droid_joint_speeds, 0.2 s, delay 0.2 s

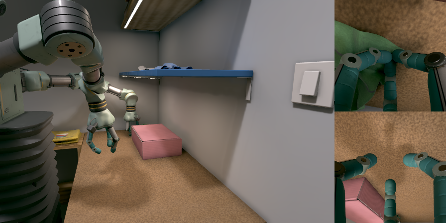R joints 115 29 -122 126 -110 65 126, 422 -95 120, 15 13 -98, -64 76 0, 44, tips 0 -30 147, 26 15 147, -26 15 147. L joints 93 43 -121 57 -93 79 -143, 589 436 11, 0 0 -100, -64 -77 0, 1, tips 0 11 143, 6 -3 141, -7 -4 141. Torso joints 307. Base. Camera 407 -870 385, 30 94 -17, 95 -31 1

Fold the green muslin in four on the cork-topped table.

[0.00, 0.00, 0.00, 0.00, 0.00, 0.00, 0.00, 0.69, 0.000, 0.000, 0.000, 0.000, 0.000, 0.000, 0.000, 0.000, 0.000, 0.00, 0.02, 0.00, 0.04, -0.01, -0.02, 0.02, 0.98, 0.000, -0.026, -0.020, -0.029, 0.017, -0.026, 0.027, 0.015, -0.025, 0.000, 0.000, 0.000, 0.00]
